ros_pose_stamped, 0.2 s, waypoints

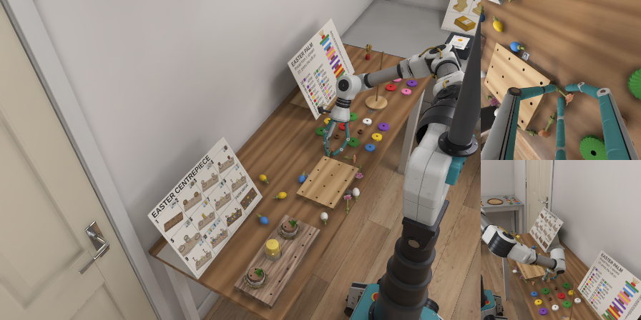R 470 -365 16, 1 47 -88, -3 -88 -47, 24, tips 0 -19 200, 16 8 199, -16 9 199. Base. Camera -103 916 1388, 45 -55 -70, -83 -55 -10
pose: {position: {x: 0.4700, y: -0.3648, z: 0.0156}, orientation: {x: -0.970, y: 0.016, z: -0.003, w: 0.244}}
gripper: {position: 0.0237}
thumb: {thumb_x: 0.0000, thumb_y: -0.0190, thumb_z: 0.1995}
index: {index_x: 0.0157, index_y: 0.0083, index_z: 0.1992}
middle: {middle_x: -0.0159, middle_y: 0.0085, middle_z: 0.1992}
base: {forward: 0.0000, left: 0.0000, turn_left: 0.000}

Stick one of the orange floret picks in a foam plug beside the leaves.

pose: {position: {x: 0.4702, y: -0.3647, z: 0.0150}, orientation: {x: -0.970, y: 0.016, z: -0.003, w: 0.244}}
gripper: {position: 0.0144}
thumb: {thumb_x: 0.0000, thumb_y: -0.0140, thumb_z: 0.1995}
index: {index_x: 0.0116, index_y: 0.0063, index_z: 0.1993}
middle: {middle_x: -0.0120, middle_y: 0.0066, middle_z: 0.1992}
